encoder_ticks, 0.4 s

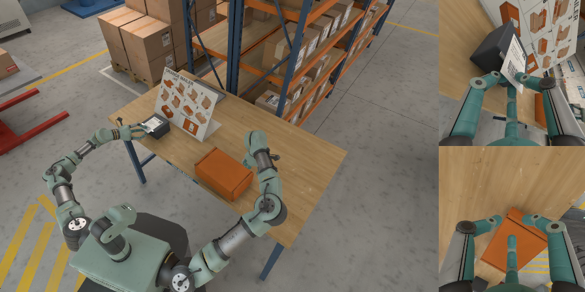R joints 128 39 -119 77 -104 104 20, 586 -326 970, 19 -8 -98, -91 37 -20, 41, tips 0 -28 147, 25 14 147, -25 14 147. L joints 72 61 -70 77 -65 35 -50, 695 351 872, 76 -55 -33, 33 -12 94, 16, tips 0 15 147, 13 -8 147, -15 -9 147. Torso joints 175. Base. Camera -132 -386 1952, 61 21 -76, 33 -94 1
3503,2495,690,2922,867,3232,2277,41,0,-28,147,25,14,147,-25,14,147,2867,2744,1253,2929,1309,2444,1478,16,0,15,147,13,-8,147,-15,-9,147,175,0,0,2048

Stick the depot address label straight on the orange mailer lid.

3503,2495,690,2922,867,3232,2277,41,0,-28,147,25,14,147,-25,14,147,2868,2745,1254,2931,1309,2442,1477,0,0,7,147,6,-3,147,-7,-4,147,175,0,0,2048
